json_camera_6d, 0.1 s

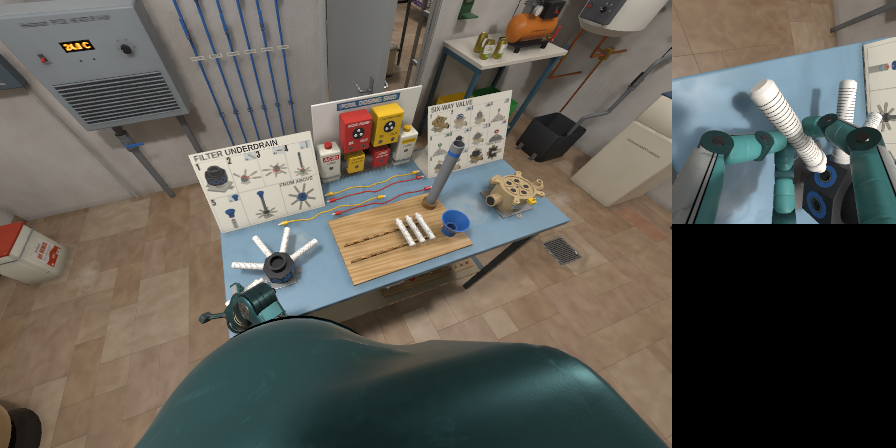R -273 223 736, -31 -3 95, 45 -89 12, 11, tips 0 -6 145, 24 14 153, -7 4 148. Base. Head -26 55. Camera 1639, 0 -57 -82
{"arm": {"position": [-0.273, 0.223, 0.736], "rotation": [-0.837, -0.463, -0.292, 0.449, -0.886, 0.116], "gripper": 0.011, "thumb": [0.000, -0.006, 0.145], "index": [0.024, 0.014, 0.153], "middle": [-0.007, 0.004, 0.148]}, "base": [0.000, 0.000, 0.000], "head": [-0.451, 0.960]}

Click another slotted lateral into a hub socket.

{"arm": {"position": [-0.270, 0.221, 0.737], "rotation": [-0.837, -0.471, -0.278, 0.460, -0.882, 0.108], "gripper": 0.000, "thumb": [0.000, 0.000, 0.141], "index": [-0.009, -0.005, 0.132], "middle": [0.011, -0.006, 0.134]}, "base": [0.000, 0.000, 0.000], "head": [-0.451, 0.960]}
